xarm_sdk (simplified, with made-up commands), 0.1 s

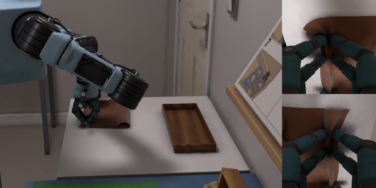R 259 -22 15, 0 0 -100, -92 38 0, 7, tips 19 -11 131, 19 12 131, -19 12 131, -19 -12 131. L 309 108 15, 0 0 -100, 93 -38 0, 4, tips 19 9 131, 19 -11 130, -19 -13 130, -19 11 131. Base. Camera -171 -1397 678, 39 84 -37, 91 -42 1
right.set_servo_cartesian([258.7, -22.1, 15.5, 179.9, 0.1, -112.4])
right.set_gripper_position(55)
right.move_thumb(18.7, -11.3, 131.2)
right.move_index(18.6, 12.1, 130.9)
right.move_middle(-18.6, 12.3, 131.0)
right.move_ring(-18.6, -11.8, 131.2)
left.set_servo_cartesian([308.9, 107.8, 15.1, 179.8, -0.1, 67.8])
left.set_gripper_position(34)
left.move_thumb(18.6, 9.2, 130.9)
left.move_index(18.6, -11.5, 130.5)
left.move_middle(-18.6, -12.6, 130.4)
left.move_ring(-18.6, 11.5, 130.7)
base.move(0.0, 0.0, 0.0)

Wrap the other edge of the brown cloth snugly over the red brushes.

right.set_servo_cartesian([263.2, -23.5, 14.2, 179.9, 0.0, -112.4])
right.set_gripper_position(0)
right.move_thumb(18.7, -6.3, 131.2)
right.move_index(18.6, 7.1, 130.9)
right.move_middle(-18.6, 7.3, 131.0)
right.move_ring(-18.6, -6.8, 131.2)
left.set_servo_cartesian([313.3, 106.4, 14.7, 179.8, -0.1, 67.8])
left.set_gripper_position(2)
left.move_thumb(18.6, 4.2, 130.9)
left.move_index(18.6, -12.5, 130.5)
left.move_middle(-18.6, -9.6, 130.4)
left.move_ring(-18.6, 7.5, 130.7)
